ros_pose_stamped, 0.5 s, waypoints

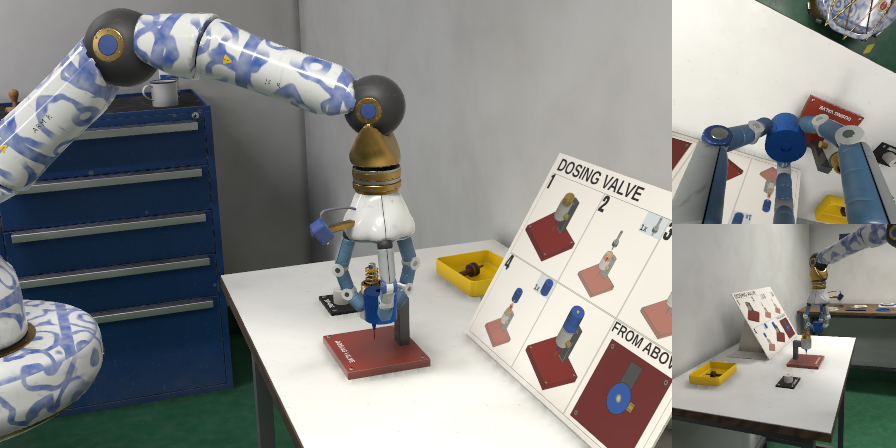R 556 -278 944, 0 0 -100, 22 97 0, 35, tips 0 -23 146, 23 14 146, -22 13 146. Camera 144 -1215 1351, 34 90 -28, 93 -36 -4
pose: {position: {x: 0.5555, y: -0.2785, z: 0.9443}, orientation: {x: 0.113, y: 0.994, z: -0.002, w: 0.002}}
gripper: {position: 0.0346}
thumb: {thumb_x: 0.0000, thumb_y: -0.0234, thumb_z: 0.1462}
index: {index_x: 0.0230, index_y: 0.0136, index_z: 0.1463}
middle: {middle_x: -0.0224, middle_y: 0.0128, middle_z: 0.1464}

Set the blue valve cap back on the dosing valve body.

pose: {position: {x: 0.5789, y: -0.2108, z: 1.0102}, orientation: {x: -0.339, y: 0.941, z: 0.002, w: 0.002}}
gripper: {position: 0.0202}
thumb: {thumb_x: 0.0000, thumb_y: 0.0024, thumb_z: 0.1328}
index: {index_x: -0.0094, index_y: -0.0051, index_z: 0.1259}
middle: {middle_x: 0.0101, middle_y: -0.0058, middle_z: 0.1250}
